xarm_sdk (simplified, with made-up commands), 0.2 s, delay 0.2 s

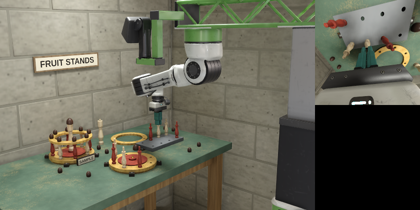R 862 -314 108, 0 0 -100, 0 100 0, 6. Base. Camera -462 1088 625, 67 -71 -21, -73 -69 -1
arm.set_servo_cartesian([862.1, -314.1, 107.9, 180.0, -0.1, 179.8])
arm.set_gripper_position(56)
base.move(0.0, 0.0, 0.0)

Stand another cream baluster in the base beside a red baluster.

arm.set_servo_cartesian([857.8, -309.4, 130.7, 180.1, -0.1, 179.8])
arm.set_gripper_position(1)
